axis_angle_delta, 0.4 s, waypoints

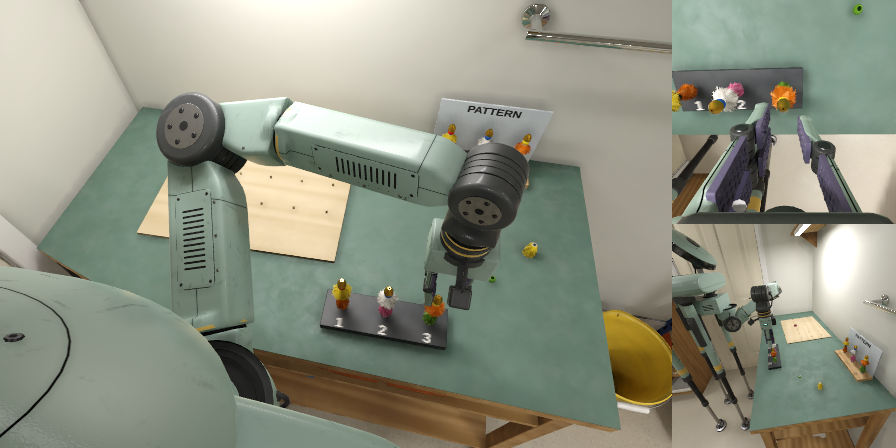R 480 -237 164, 0 0 -100, 0 -100 0, 27. Base. Camera 178 -151 738, 56 15 -82, 22 -97 -2

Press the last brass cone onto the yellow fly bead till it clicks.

position: -4.6 0.0 5.2; rotation: 0.42 0.42 0.80 0.3; gripper: 7.2
base: -0.1 0.0 0.0
